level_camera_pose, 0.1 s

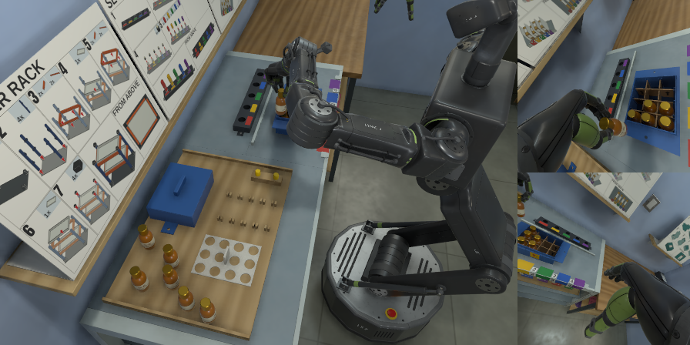R 461 611 1263, 0 100 0, -88 0 48, 96, tips 15 -12 123, 21 106 124, 4 106 125, -13 107 122, -28 104 102. L 76 742 1003, 0 100 -1, 52 -1 -85, 18, tips 15 -30 124, 24 -62 125, 6 -64 125, -10 -43 56, -22 -42 51. Base. Camera 1778, 0 75 66, 100 0 0
R615653566500600500412500548096t500500500i500500500m500500500r500500500l500500500 L519686501500600499552499415018t500500500i500500500m500500500r500500500l500500500 B500500500

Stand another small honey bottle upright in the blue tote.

L522686514500600499552499415003t500492498i499502499m500506498
